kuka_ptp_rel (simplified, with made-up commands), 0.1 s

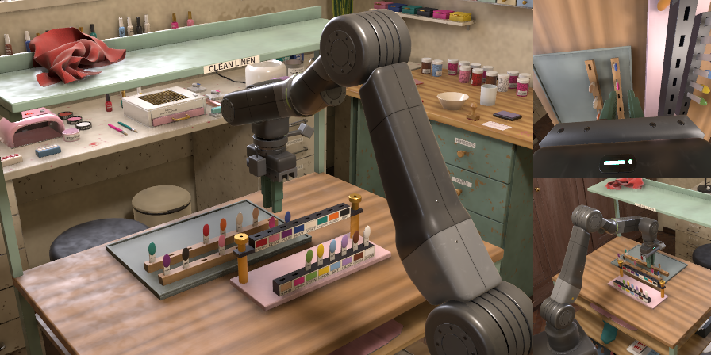R joints -17 41 68 0 71 90, 624 107 105, 0 0 -100, -96 -29 0, 19. Torso joints 406. Base. Camera -573 523 706, 87 -29 -39, -33 -94 -3

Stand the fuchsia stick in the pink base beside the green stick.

PTP_REL {A1 0.06, A2 0.61, A3 -0.33, A4 0.00, A5 -0.28, A6 -0.06}
